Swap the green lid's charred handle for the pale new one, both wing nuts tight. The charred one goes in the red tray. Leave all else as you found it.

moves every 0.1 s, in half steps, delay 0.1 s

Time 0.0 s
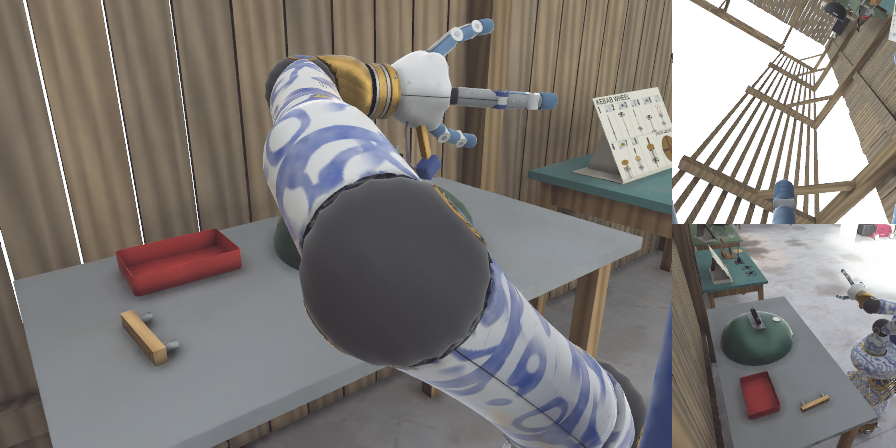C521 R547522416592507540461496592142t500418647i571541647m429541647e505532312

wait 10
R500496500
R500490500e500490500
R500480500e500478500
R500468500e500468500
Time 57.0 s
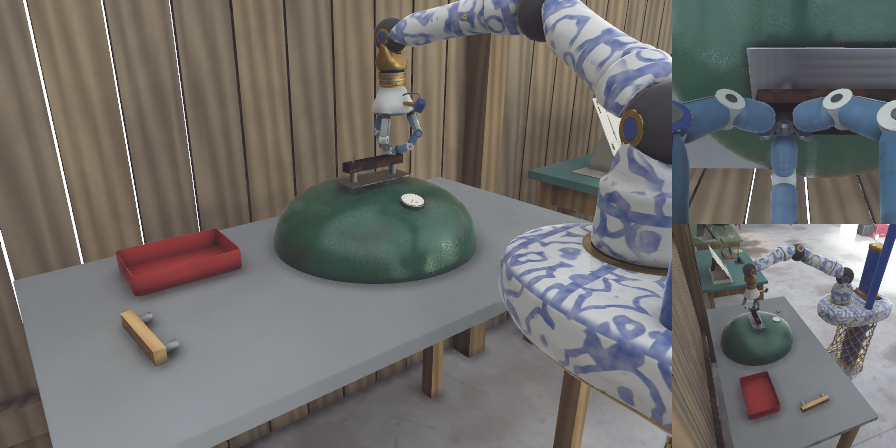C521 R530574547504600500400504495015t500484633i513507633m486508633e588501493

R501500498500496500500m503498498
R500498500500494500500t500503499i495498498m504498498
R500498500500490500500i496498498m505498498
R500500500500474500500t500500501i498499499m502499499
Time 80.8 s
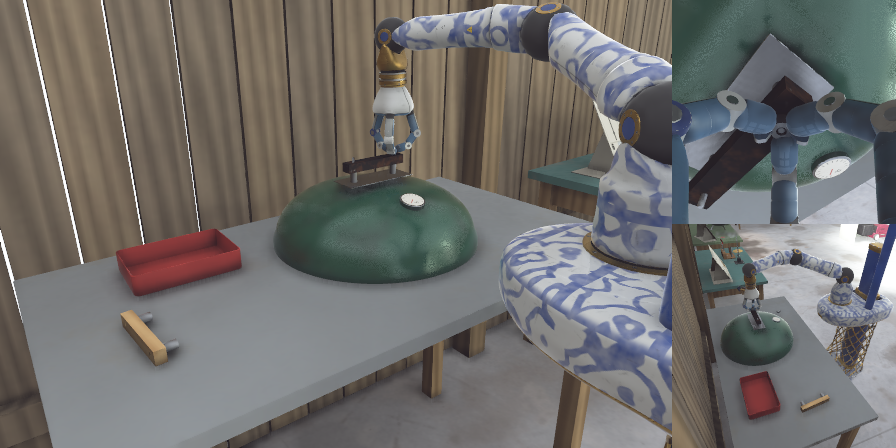C521 R530574548503600500576497435010t500486632i510505631m488507632e591509497

R498500499497384501500i500501500m501499499
R497500496498386499500t500501500
R499500497498386499500
R499500497497384501500e504516506
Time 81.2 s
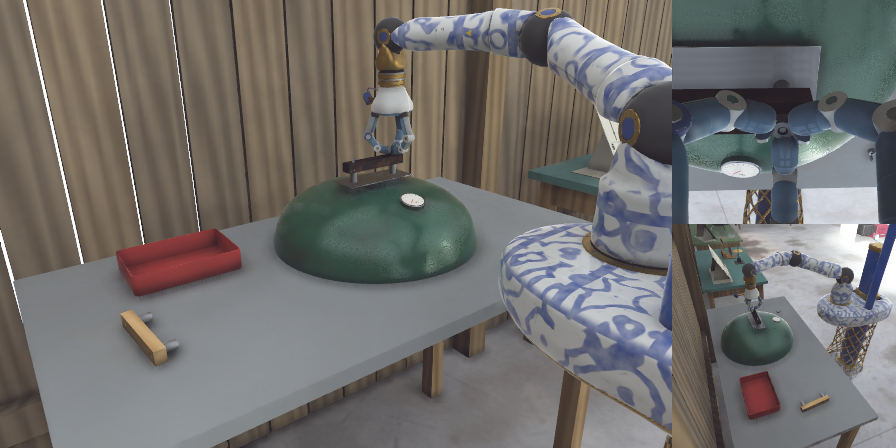C521 R529574548504600500599496517011t500486632i511506631m488508632e591512497

R499500497497384501500
R502502496496384500500
R502500496496386498500
R502500496497386501500
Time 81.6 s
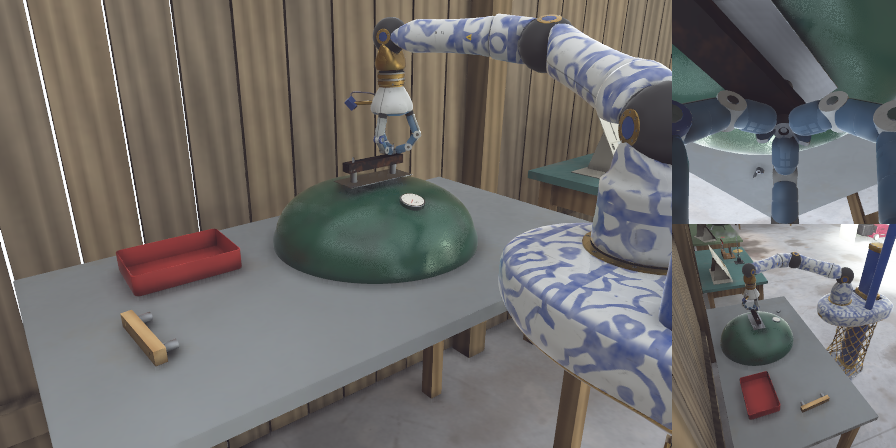C521 R529574547504600499550499586011t500486632i511506631m488508632e592514498

R502500496497384501500
R504500497497384501500
R503500499498394499500
R503500499498434499500
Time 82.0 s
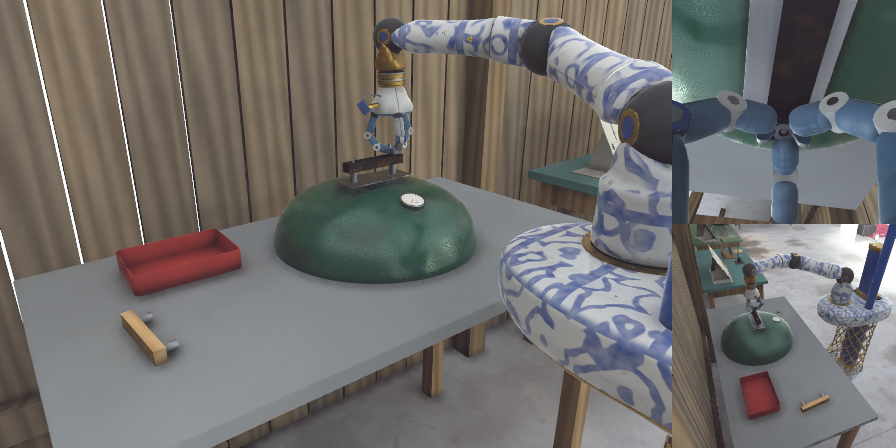C521 R529574547503600500467501594012t500486632i511506631m488508633e592515499

hold
hold
R503500499500500500500m502498498
hold
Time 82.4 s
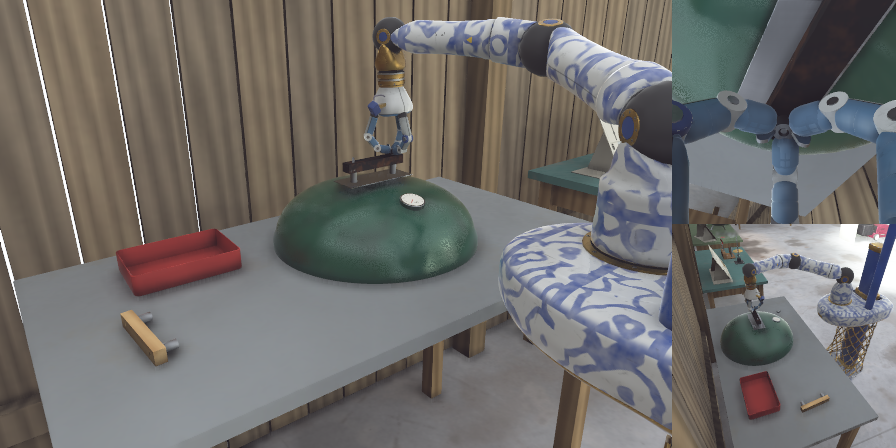C521 R529574547504600500449502586012t500486632i511506631m488508632e592516499

hold
R502498501500504500500t500497500i502501500m499499499
R504498502500506500500t500491501i508504501m494503500
R504498502500508500500t500488501i511507502m490505501
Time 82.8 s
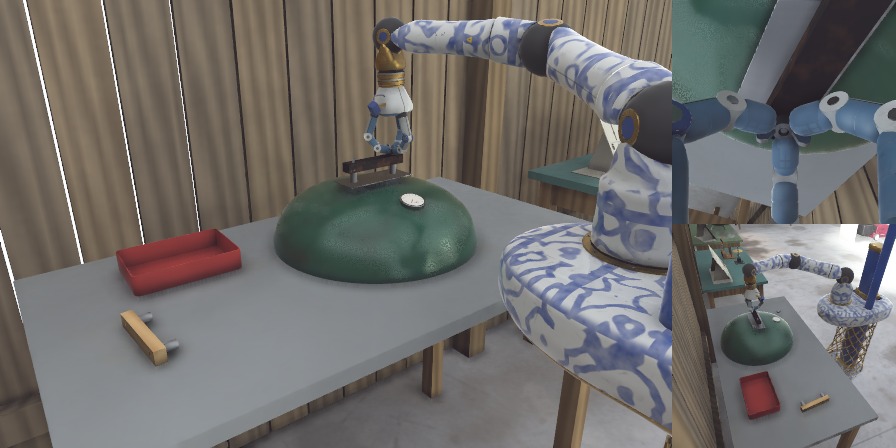C521 R529574547504600500450502586013t500485632i512507631m487508632e592516499

R502498501500508500500t500490501i510506502m491505501
R500500500500508500500i506504501
R500500500500510500500t500498500
R500500500502526501500
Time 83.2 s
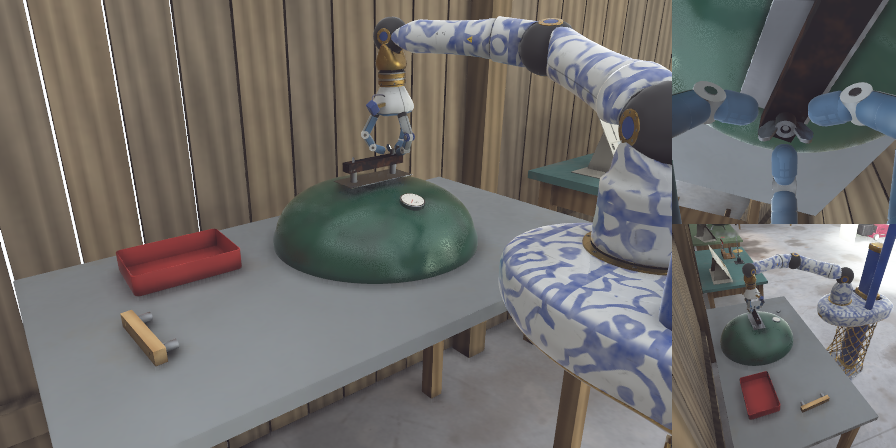C521 R530574547504600499455502589036t500473633i522513633m478513633e592516499

R500500500503548499500e500500500
R500498500503576499500
R498498499502598501500
R501498498502608501500
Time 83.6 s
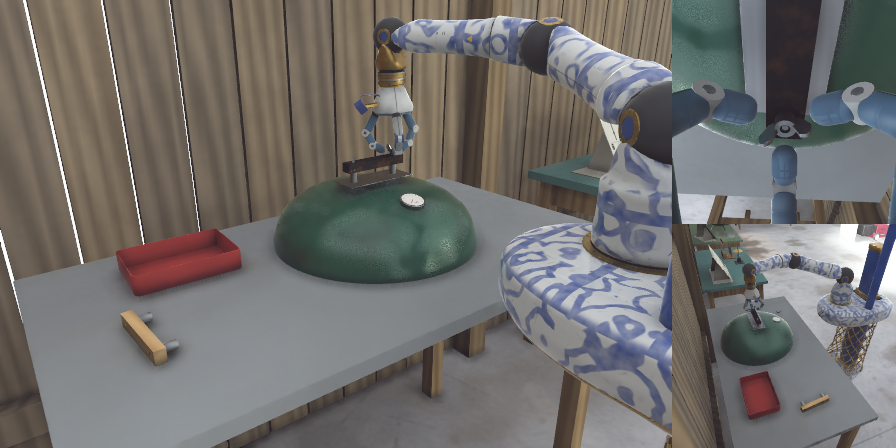C521 R529574547504600500498500600037t500473633i523513633m477513633e592515499

R501500498503612499500e501496498
R500500500503612499500
R500500500503612499500
R500500500503610499500
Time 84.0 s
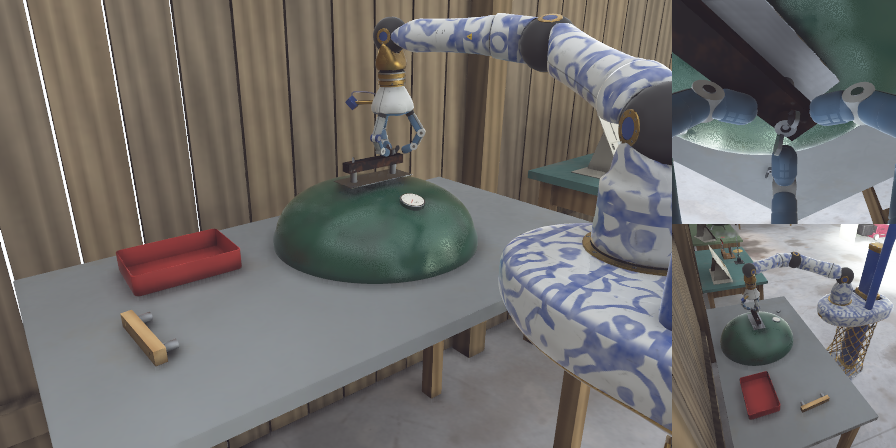C521 R529574547504600499574498568037t500473633i523513633m477513633e592514498

R500500500504610500500
R500500500504610500500
R500498500503612499500
R500498500502612501500e501494498
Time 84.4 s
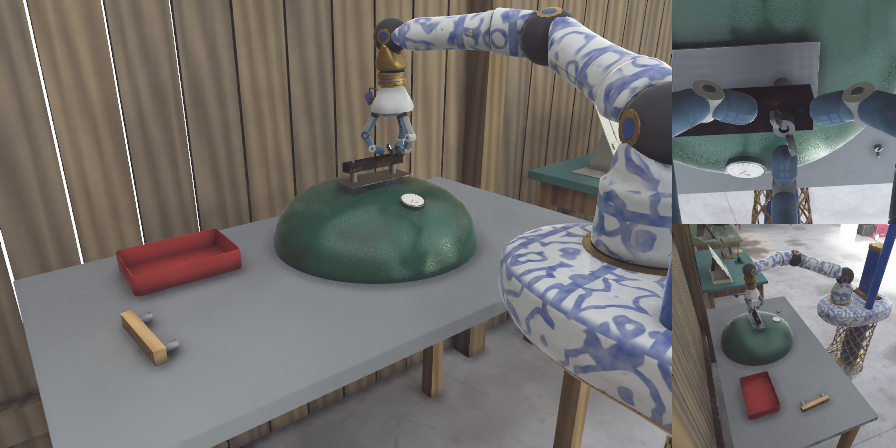C521 R530574547504600500599496490037t500473633i523513633m477513633e592511497

R500500500504610500500
R501500498503610499500
R499498497503610499500
R500498500503612499500
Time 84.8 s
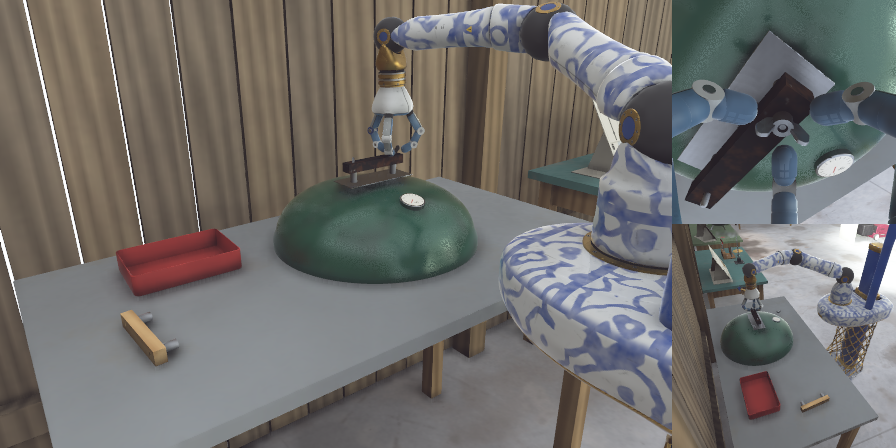C521 R530574547504600500559498419037t500473633i523513633m477513633e591509497

R500500500503612499500
R500500500503610499500e497494496
R500500500503610499500
R500500500503612499500
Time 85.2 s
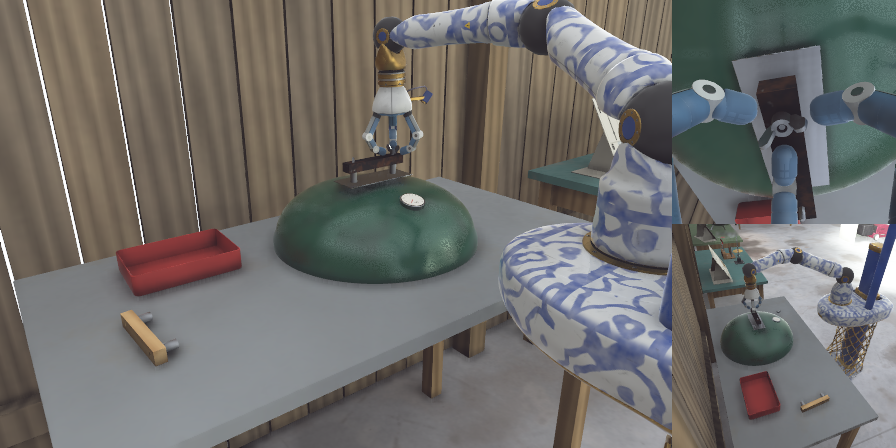C521 R530574547504600500479501402037t500473633i523513633m477513633e590507496

R500498500504612500500
R500498500504612500500
R500500500502610501500
R498500499502610501500
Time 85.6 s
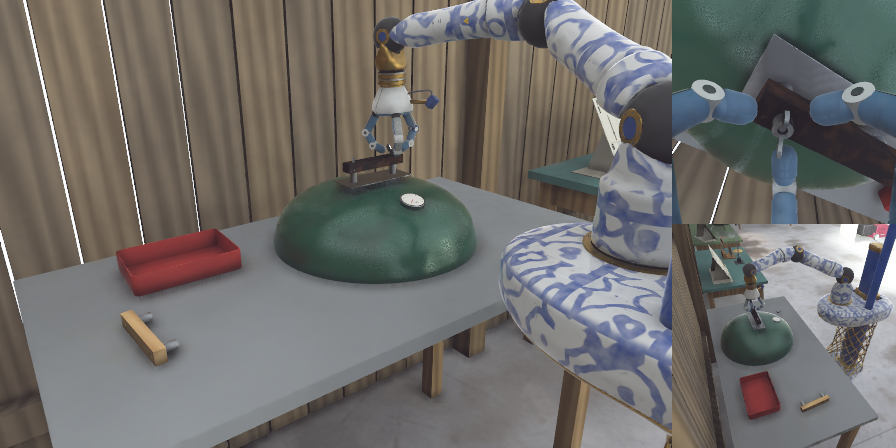C521 R530574547504600500418504443037t500473633i523513633m477513633e589504494

R500498500503602499500
R500498500502564501500
R500498500500522500500
hold
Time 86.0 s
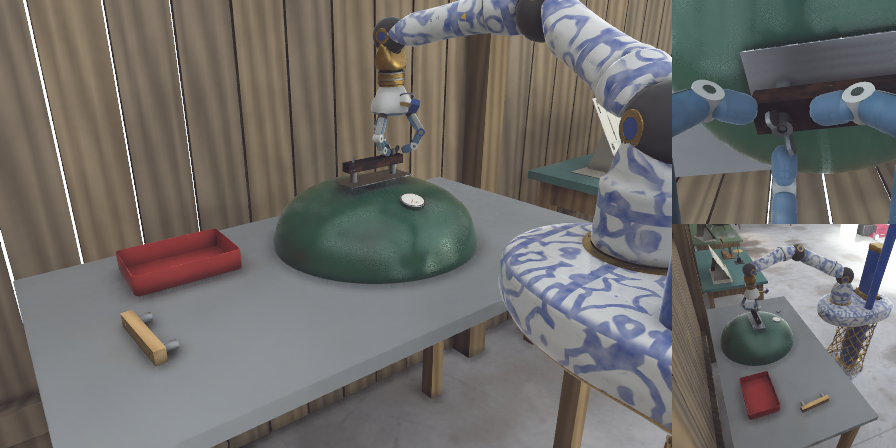C521 R529574547504600500400504509037t500473633i523513633m477513633e587501493

R500500500500500500500
R500500500
hold
Rt500505500i497498500m503498500
R500500500t500510500i492495500m507495500
R501502503500502500500t500513500i489493500m510494500
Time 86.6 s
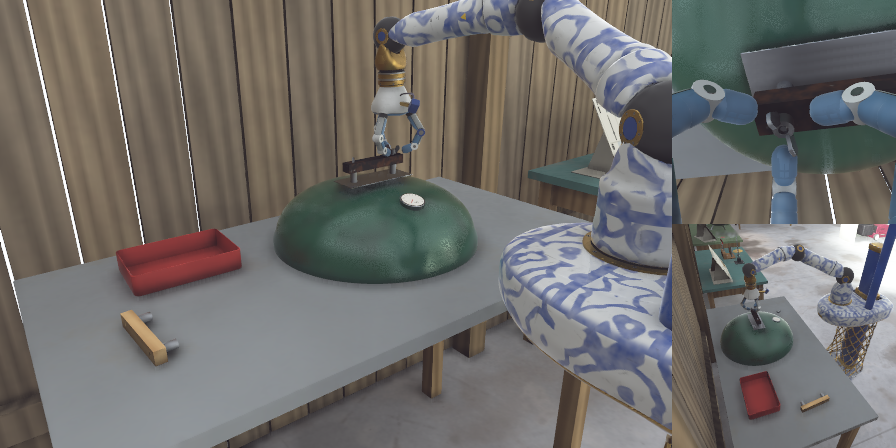C521 R530574547504600500401504510036t500474633i522513633m478513633e587501493

R501502503500500500500t500500499i499499499m501499499
R500500500500496500500t500501498i496498497m504498497
R500498500500492500500t500504497i494497496m506496496
R500498500500490500500t500507497i492495496m508495496
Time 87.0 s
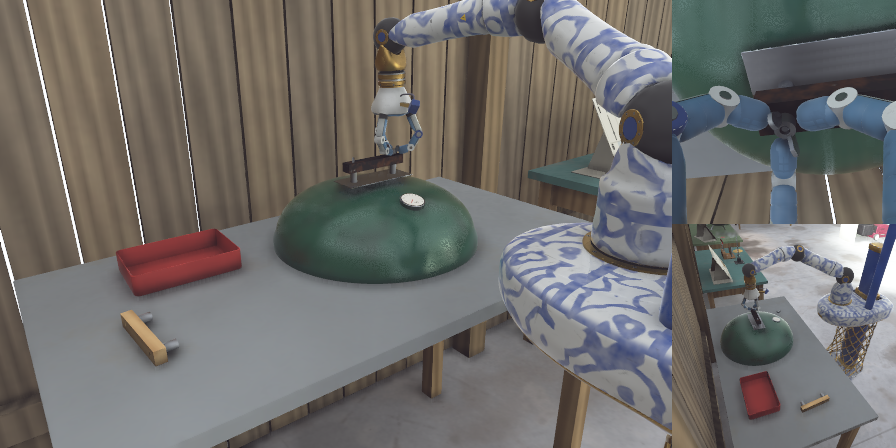C521 R530574547504600500400504509021t500481632i516509632m484509632e587501493

R500500500500474500500e506508505
R500500500497452501500t500501500i497498499m503500499
R500500500497422501500m504501500
R501500498497398501500t500501500i496498498m504501499
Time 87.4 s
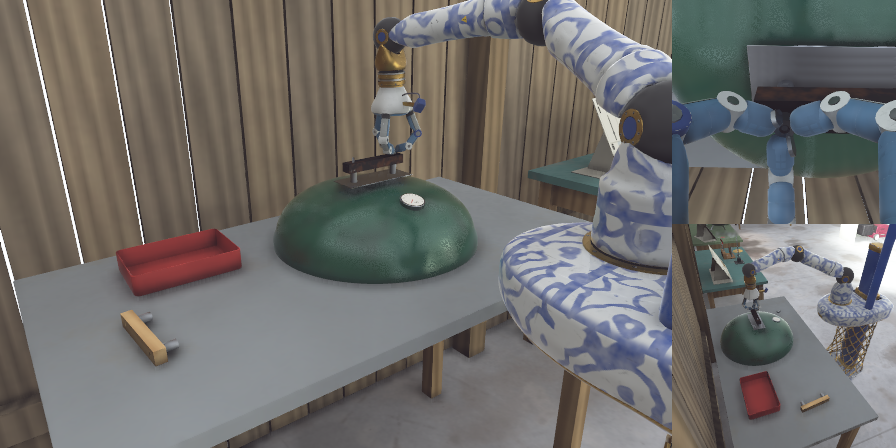C521 R530574548504600500401504488011t500486630i512507631m487505630e588503494

R499500497497386501500m505501498
R498500499498384499500t500502499i495497497m507500497
R499500497498384499500t500502499
R499500497497384501500t500503499i494496496m507500497
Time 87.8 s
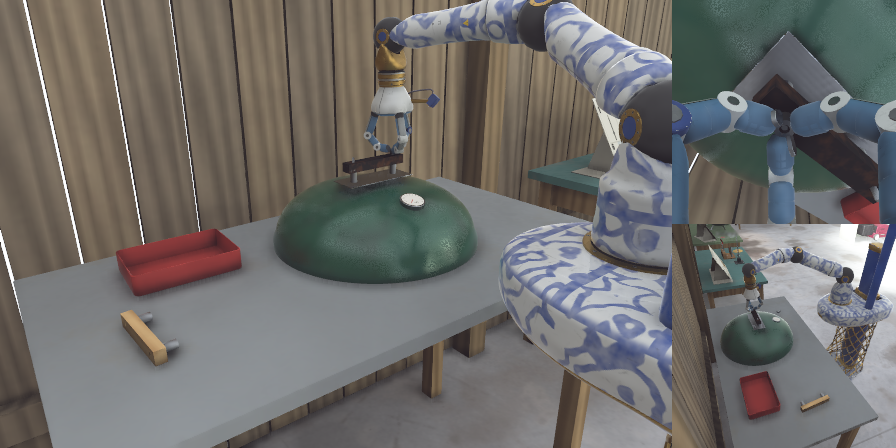C521 R529574547504600500441502419011t500487631i511507631m487505630e589505495

R501500498497384501500i494496497m507501497
R501500498497384501500
R501500498497384501500m508501497
R501500498497384501500e508518506
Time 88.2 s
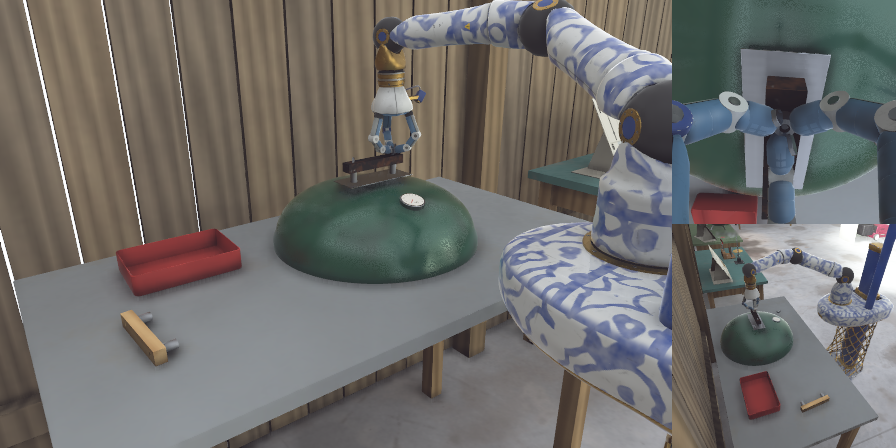C521 R529574547504600500525499403010t500487631i512506631m488504631e590508496

R501500498497384501500i493496496
R501502498497384501500i493497496
R501502498497384501500
R503502499498384499500
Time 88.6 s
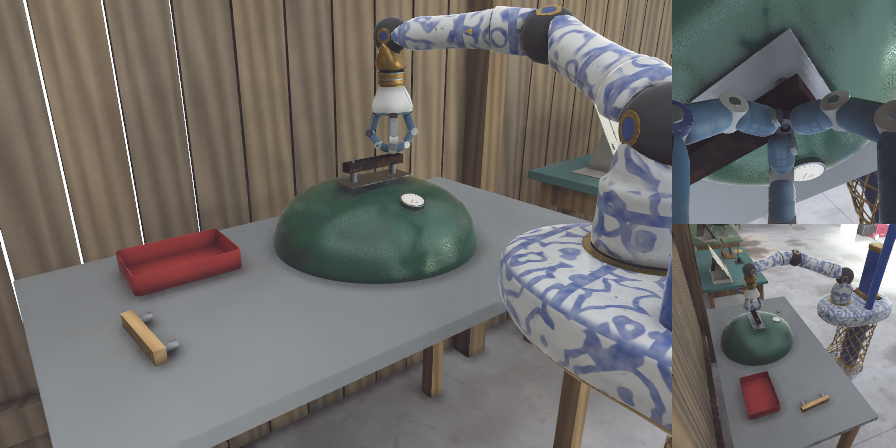C521 R529574547503600500585497447010t500487631i512506631m488505631e592511497

R503502499498384499500m507502496
R503502499496384500500
R503500499496384500500m507502497
R503500499497384501500
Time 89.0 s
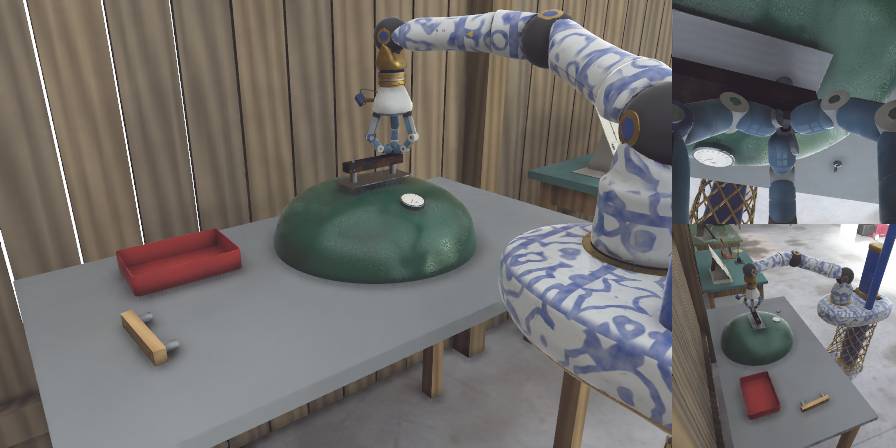C521 R530574547504600500590497542010t500487631i512507632m489505631e592513498

R502500501497384501500t500502500i493496495
R502502501497384501500
R502502501497384501500t500501500e502516505
R502500501497392501500
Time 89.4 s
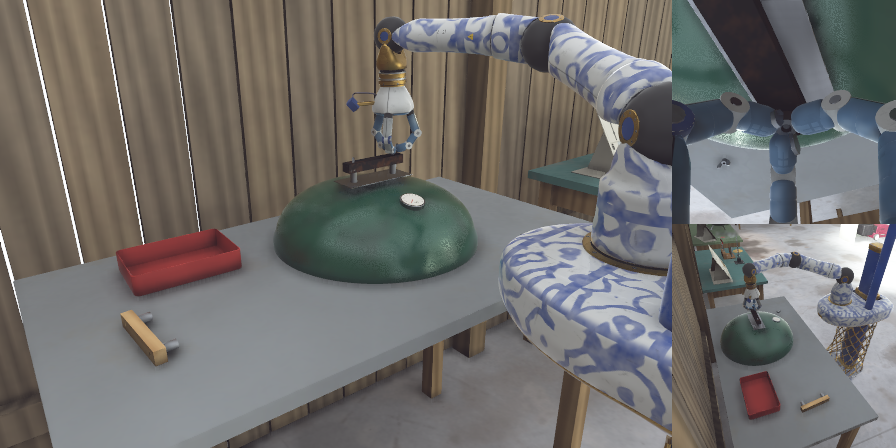C521 R530574547503600500525499597010t500488631i512507632m489506631e593514498

R500500500498432499500i492496495
hold
R498496499
R500492500t500499500i494497496m503501498
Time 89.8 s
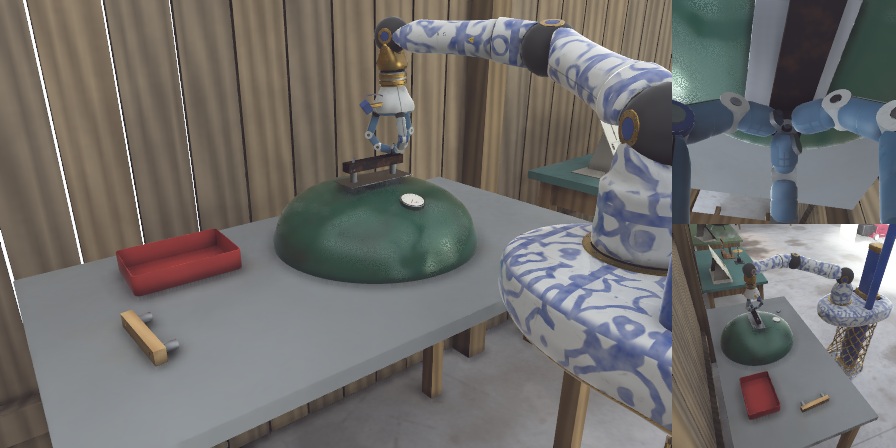C521 R530574547504600500474501596010t500488631i513507632m490506631e593516499

R500488500
R500482500500500500500i493497496m503501499
R498476499
R498472499t500502499i495498498m502499499
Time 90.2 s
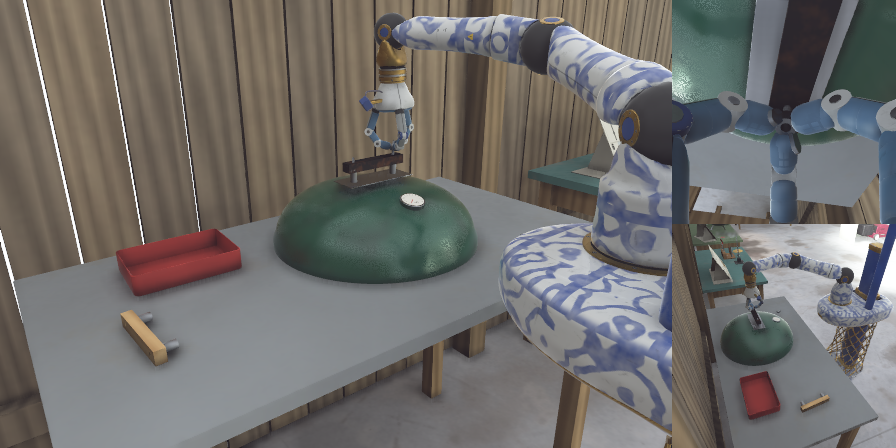C521 R530572547504600500474501597010t500486632i513507631m490506631e592515498

R500482500
hold
R500498500
Rm503500498
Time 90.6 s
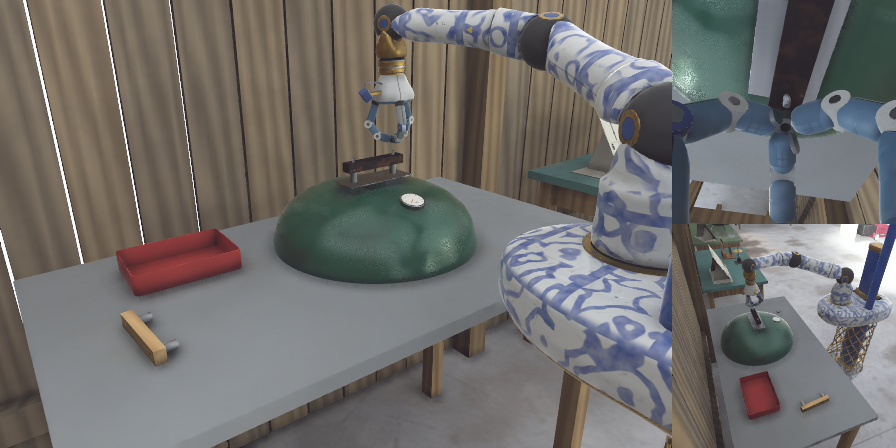C521 R530567547504600500474501596010t500487631i512507632m489505631e591513498

hold
hold
R522492482500514500500
R545484462500530500500
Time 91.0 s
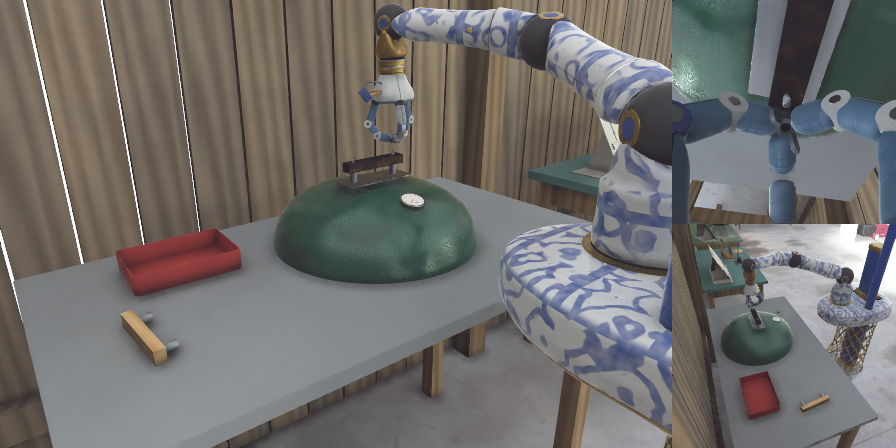C521 R530567547504600500474501596010t500487631i512507632m489505631e591513498

R571482441502550501500
R584490428501564498500t500502499i494497497m504500498e620470483
R592496420500572500500t500503498i493496496m505499497
R593504423500574500500
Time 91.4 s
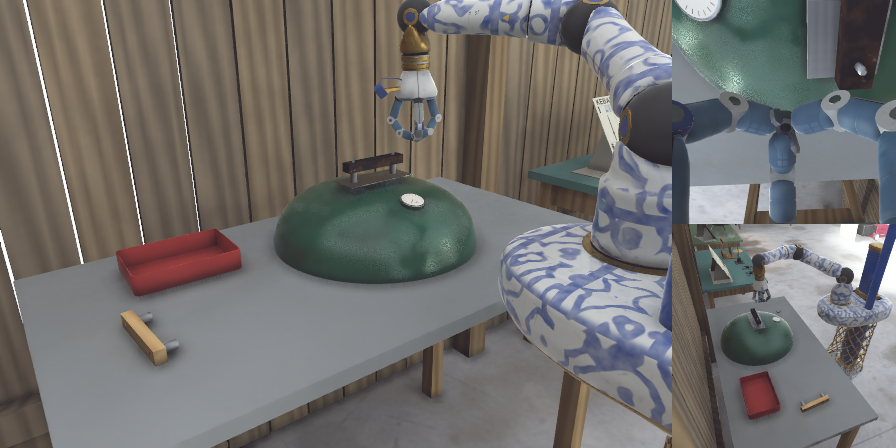C521 R541565538504600501502499600010t500487631i512507632m489505631e612507496

R590516426498576499500m506499497
R584528432498576499500
R581544439498576499500
R578558445500578500500e572494457
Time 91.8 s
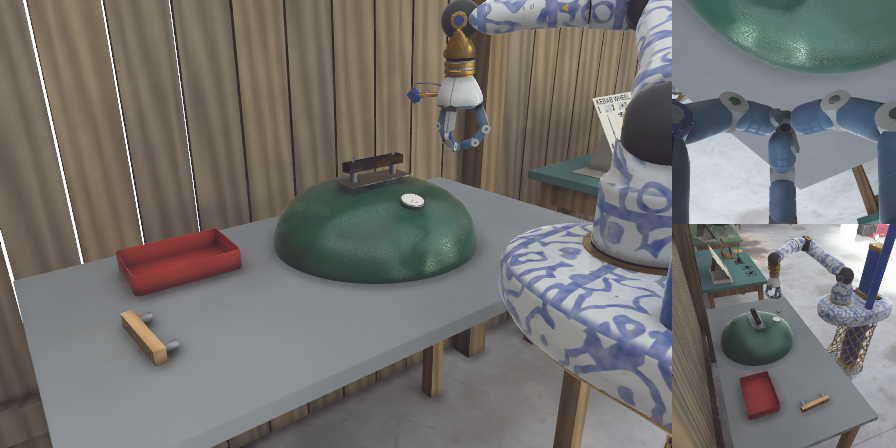C521 R562568520504600501560497580010t500487631i512507632m489505631e634499486

R574574454500578500500
R568588460500576500500
R566598465500578500500
R562600468502576501500e538522481
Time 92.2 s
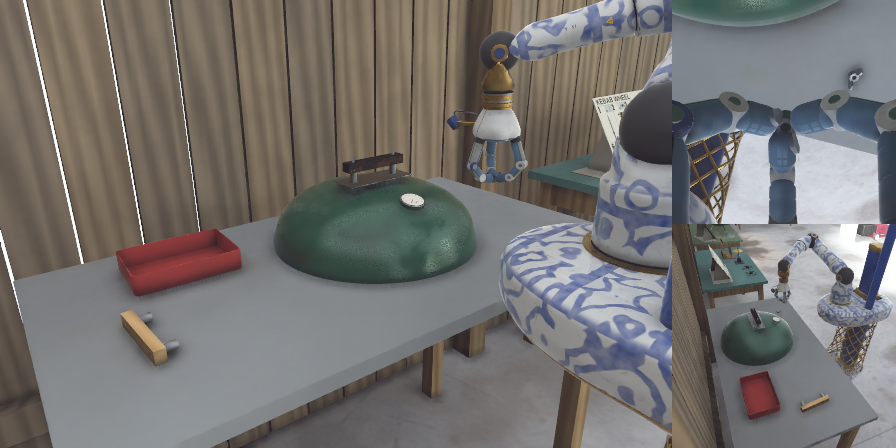C521 R578584509504600500594496534009t500487631i512507632m489505631e648499478

R553602473502564501500e533534492
R544600479502548501500e524540501
R527592486501528498500e511544514
R512578495501510498500e501546521
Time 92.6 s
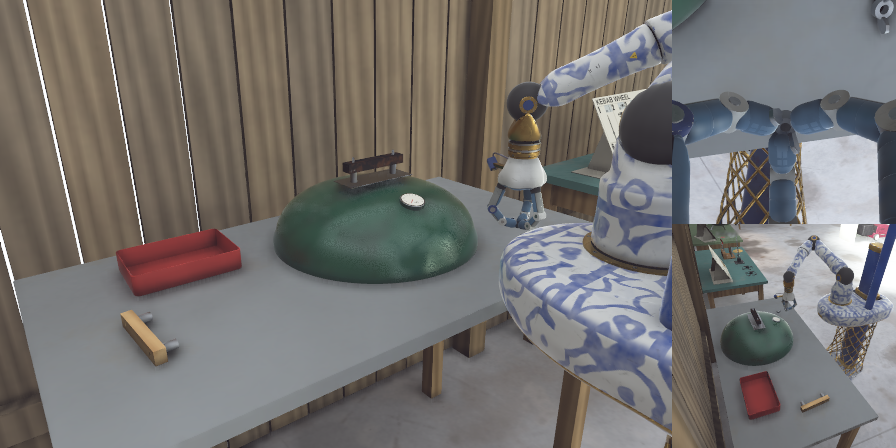C521 R589603504503600500599497490009t500487631i512507632m489505631e655505476

R503558499i493496495m505501497
R500540500
R500528500
R500520500t500502499i494497496m504501498
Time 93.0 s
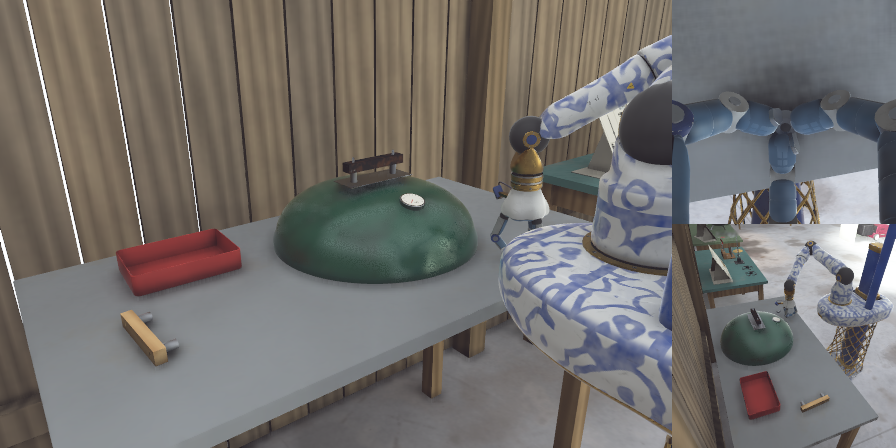C521 R592620502504600499598496481009t500487631i512507632m489505631e654514480

R500510500t500501499i495497497m503502499
Rt500501500m504502499
Ri493496496m505501499
Rt500502500i492496496
Rt500501500i494497497m504501499
R500504500500498500500i498499499m501500500
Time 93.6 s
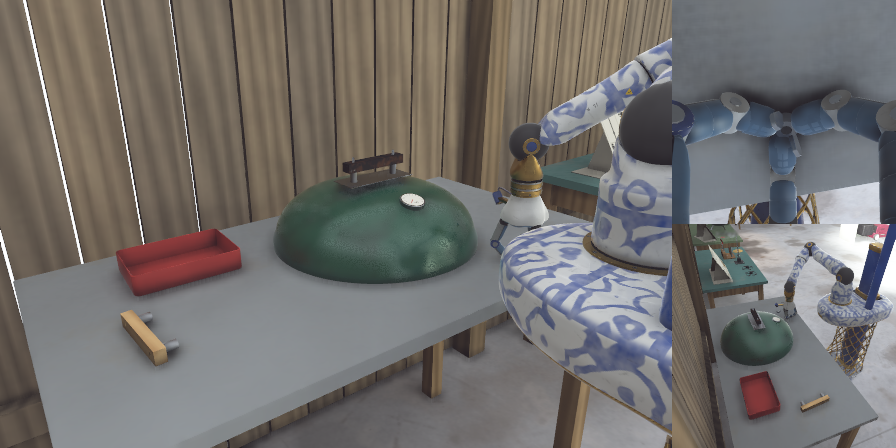C521 R592622503504600500598496482009t500488631i512507631m489505630e654515481

R500502500500496500500t500499500i501500500m499500500
Rt500498500i501501500m499501500
Rt500497500i502501500m498501500
R500500500t500497500i502501500m498502500
Rt500492502i505503501m494504501
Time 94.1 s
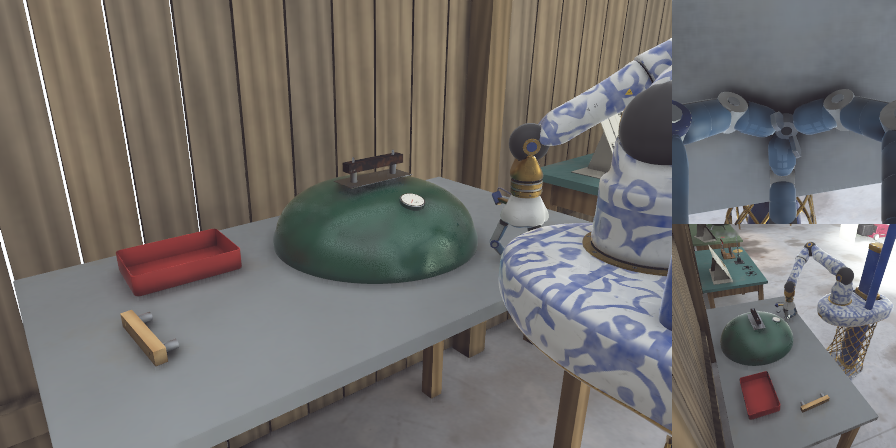C521 R592622503504600500599496483012t500487630i514507631m488505630e654515481

R500498500t500485503i512507501m489507501
R500496500t500479503i517510502m487508502
R498490499t500480502i511507501
R497482501t500485502i504503501
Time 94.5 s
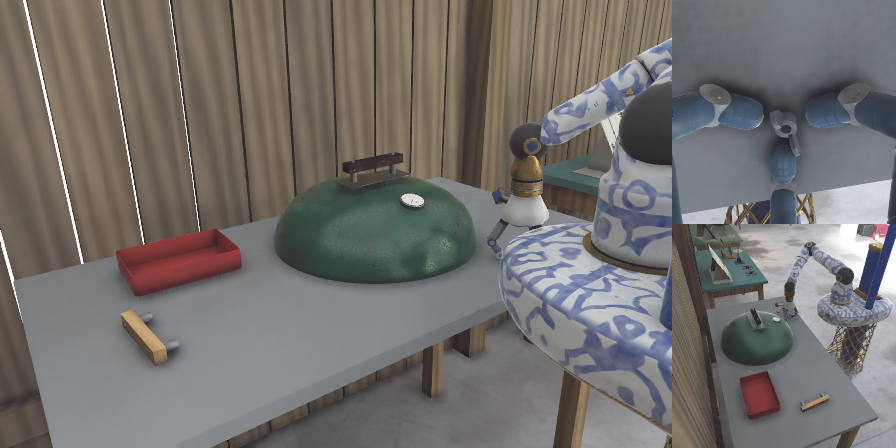C521 R592622502504600500599496483036t500473632i524513632m479512631e654515481

R500470500t500498500i499500500m497502501
R501460498t500506500e507478486
R500460500t500508499
R500468500
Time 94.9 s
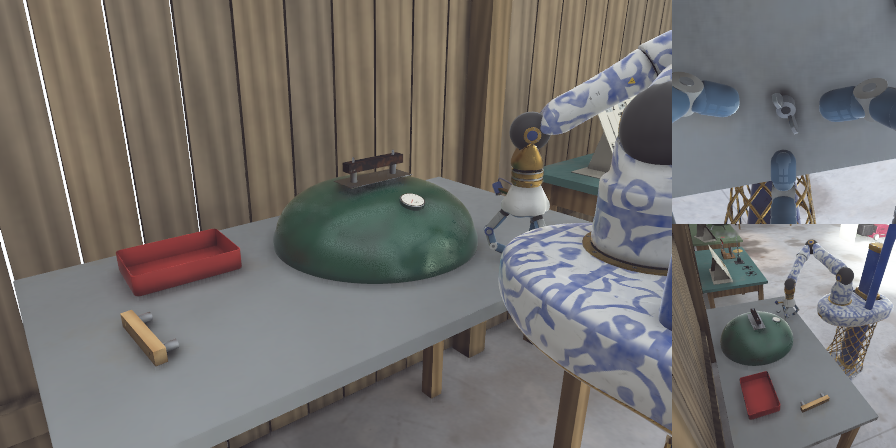C521 R592616502504600500599496483050t500463633i528516633m473515632e655510479

R500482500
hold
hold
hold
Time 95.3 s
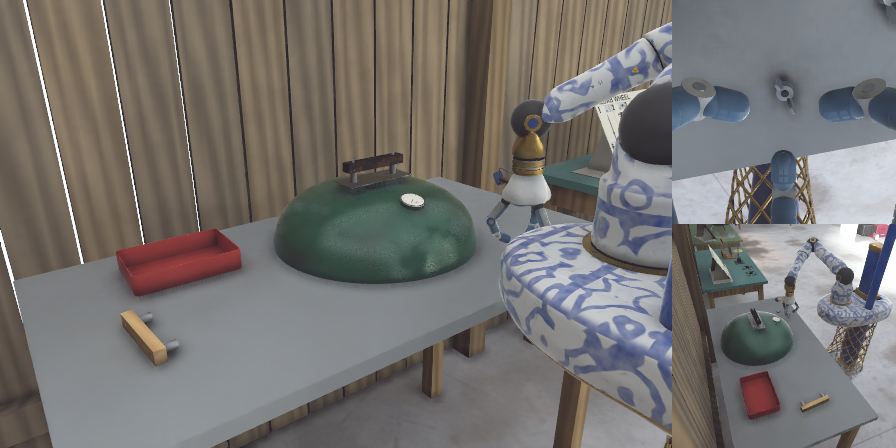C521 R592611502504600500599496483047t500468632i528516633m473515633e655508477

hold
Rt500495506i505503506m495503506
Rt500481513i518510513m481511513
Rt500463515i529517515m471517515
Rt500462509i533519509m466520509
Rt500470501
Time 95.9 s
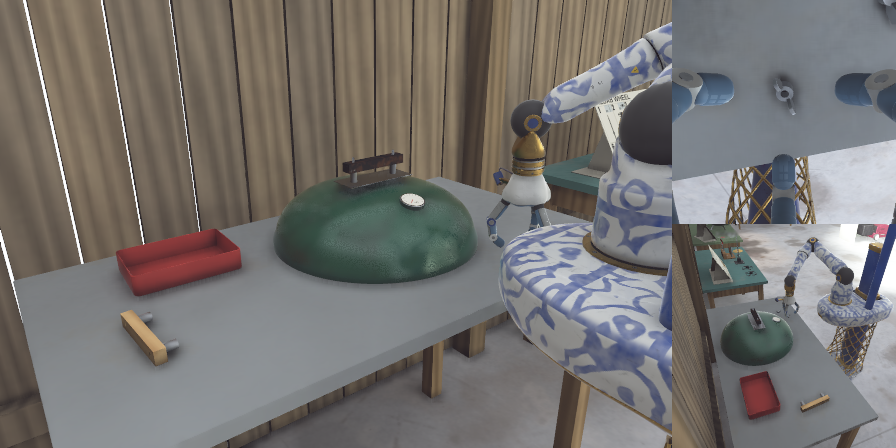C521 R592611502504600500599496483085t500449645i544525645m456525645e655508477

Rt500483498i516509498m484509498
hold
hold
hold
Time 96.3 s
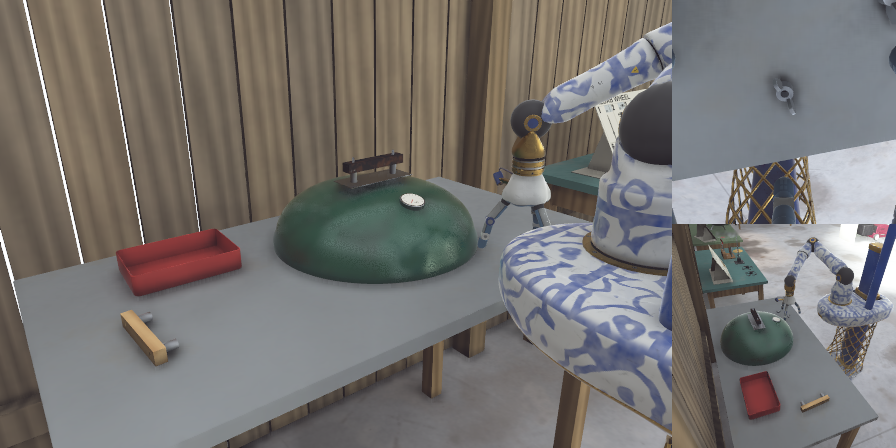C521 R592611503504600500599496483142t500418647i569540647m430540647e655508477

R500476500502502501500t500506500i498499500m502499500
R497450501501506503500t500514500i492496500m508496500
R492426503503512504500i489494500m511494500e505460471
R483412507505516504500t500510500i490494500m510495500e501454471
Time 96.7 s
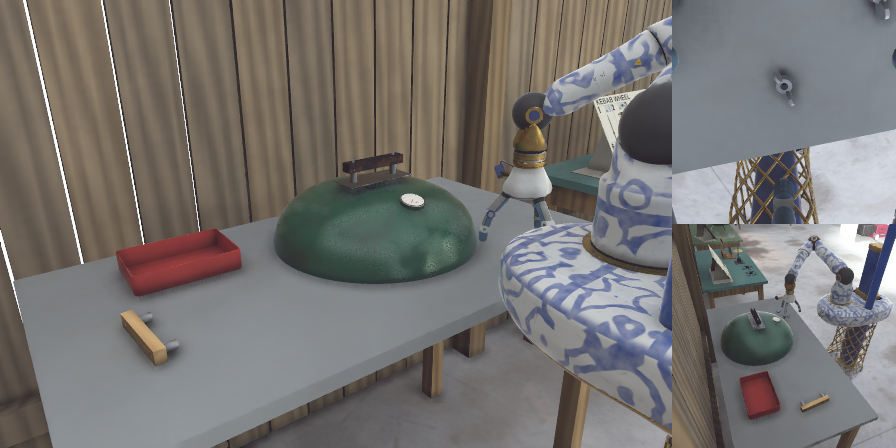C521 R592608503503600501598497482142t500421647i569540647m430540647e656504475

R469406514505518504500t500506500i491494500m509495500e491452478
R457404519505518504500t500504500i490494500m510494500e479456488
R451406523505518504500t500504500i490494500m509494500e472460493
R447408527506518505500t500505500i490494500m509494500e467462499
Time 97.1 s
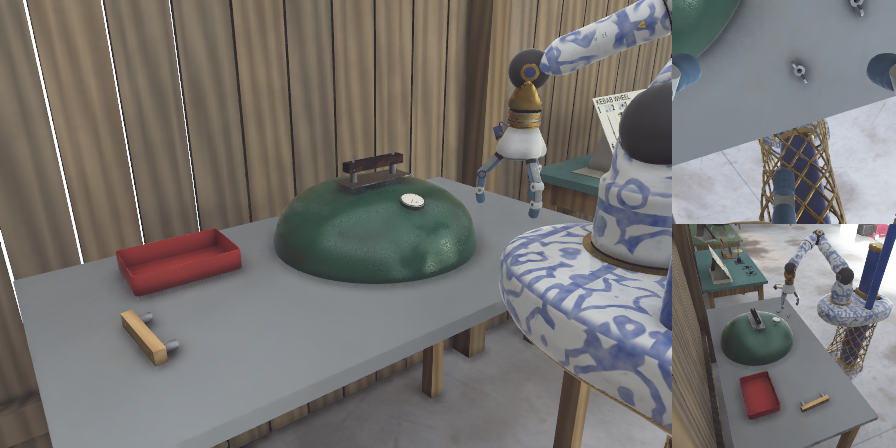C521 R585586506500600505595502469112t500435647i555532647m445532647e654494470

R441416529505518507500t500507500i490494500m510495500
R436424531504520506500t500508500i490494500m510495500
R431434533505522507500t500508500i491495500m510495500
R427446536507522508500t500508500i496498500m504497500
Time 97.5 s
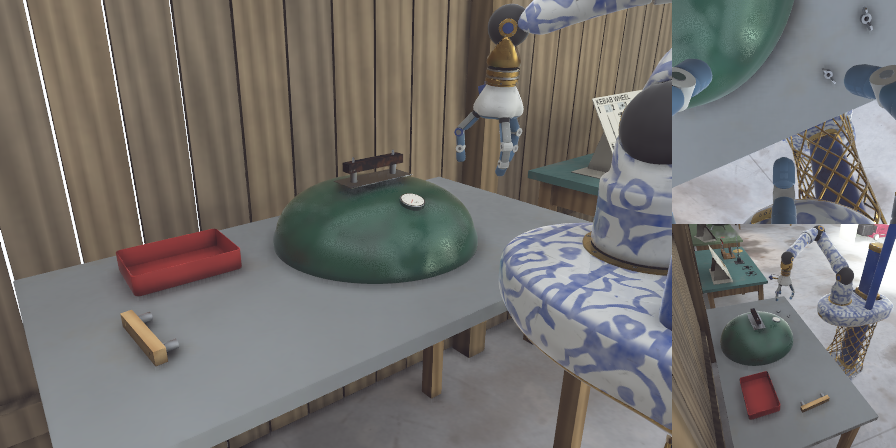C521 R573567512497600509589507455089t500443647i543525647m456525647e645486470

R422460538506522510500t500508500i497498500m504498500
R416472539506522510500t500508500e440498533
R411484541506524510500t500504500
R407494544506526510500t500505500
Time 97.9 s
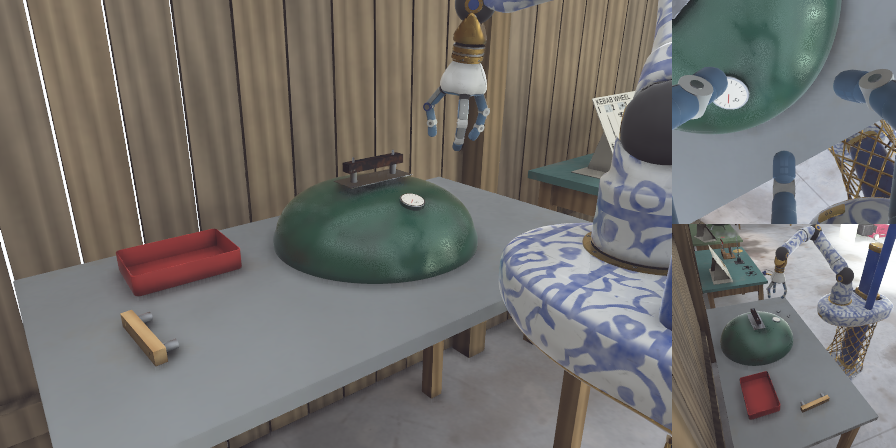C521 R556558520493599514580514441074t500452647i538522647m462522647e632483476

R405502545507526512500t500503499i495497499m505497499
R402506546507524512500t500502500i499500500m500499500
R405508545508524511500t500501500
R414512540508524511500m498501500e427526527
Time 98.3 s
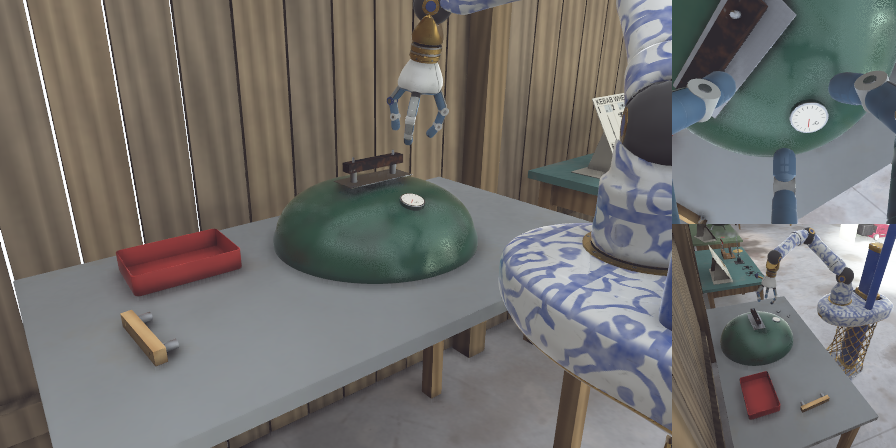C521 R535558530489597520566522428067t500457646i535520646m465521646e615485484

R439522530507516508500
R464534520505510504500
R482536509i501500500
R494530504
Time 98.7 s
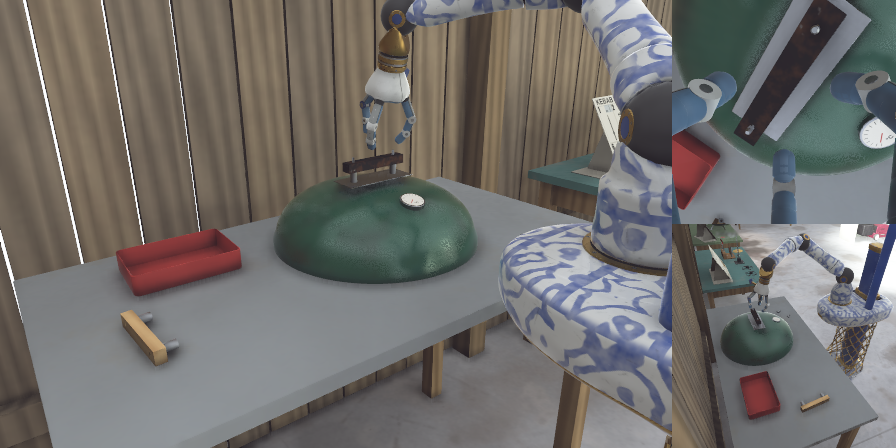C521 R520563537487596525554528421069t500457647i536521647m463521647e602491489

R502516501
R500504500501500503500
R500500500
hold
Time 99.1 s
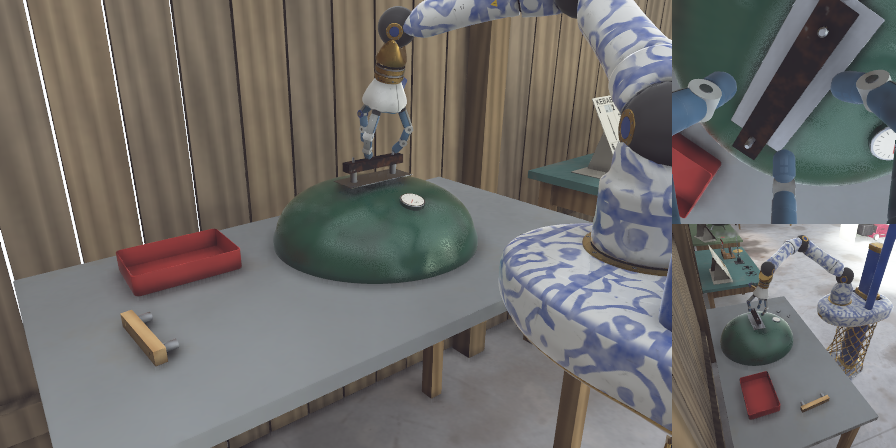C521 R520567537487596525554528421069t500457647i537521647m463521647e602492489

R500502500t500503500i497499500m502499500
R498514499503500504500t500505500i495498500m504497500
R498526499504500506500t500505500
R498534499t500505500i495497500m504497500
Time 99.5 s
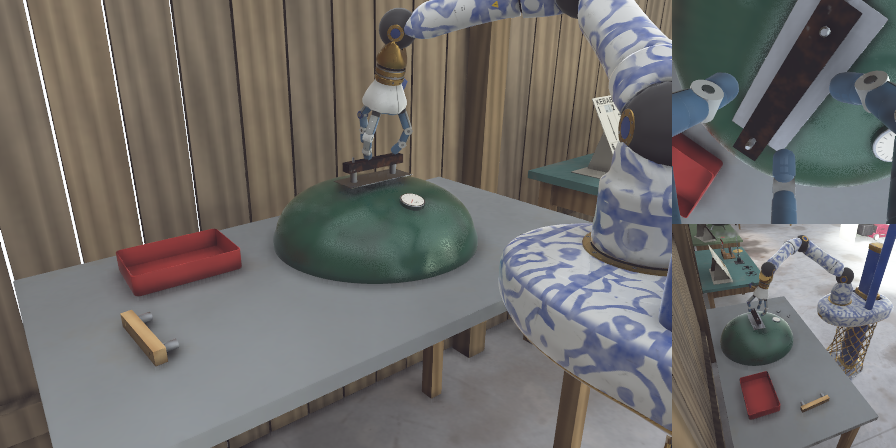C521 R519568538485595526553530421065t500459647i535520647m464521647e602492490

R500538500t500505500i495497500m505498500
R500530500t500505500i495497500m505498500
R500518500t500505500i495497500m505498500
R500510500t500505500i495497500m504497500
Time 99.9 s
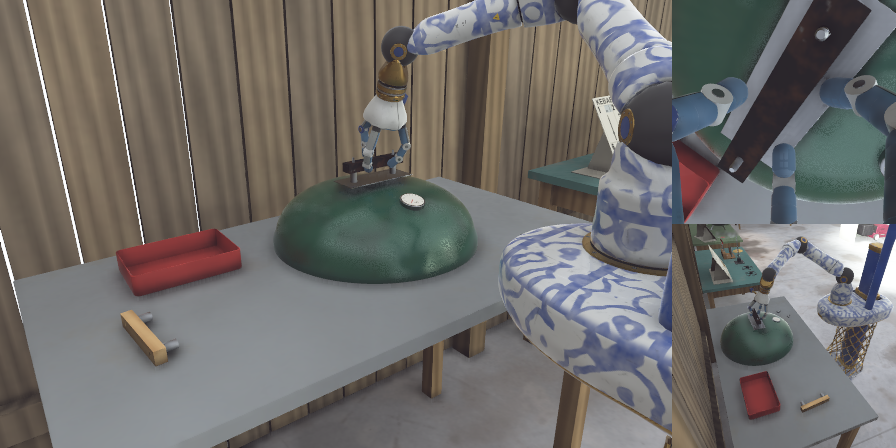C521 R519575537483595527553532421053t500466647i529517647m470518647e603495491

Rt500505500i495497500m504497500
Rt500505500i495497500m504497500
R500500500t500505500i495497500m504498500
Rt500501500i495497500m504498500
